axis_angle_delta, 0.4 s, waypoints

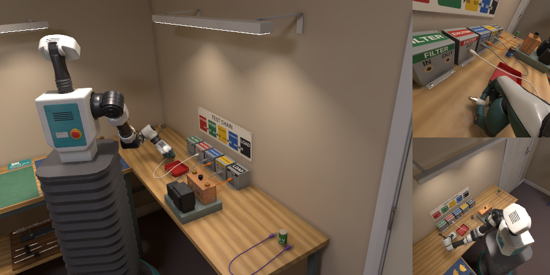R 472 -371 20, 21 -23 -95, -75 -66 0, 2, tips 18 34 106, 18 58 108, 6 44 63, -10 41 57, -22 41 52. Base. Camera -1406 -561 997, 91 -2 -41, -5 -100 -6

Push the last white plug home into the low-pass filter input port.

position: 2.3 -2.0 1.2; rotation: 0.48 -0.80 -0.36 8.1; gripper: 0.0; thumb: 0.0 0.5 -0.2; index: 0.2 -0.8 -0.4; middle: 0.0 0.0 0.0; ring: 0.0 0.1 -0.1; little: 0.0 0.1 -0.1
base: 0.0 0.0 0.0
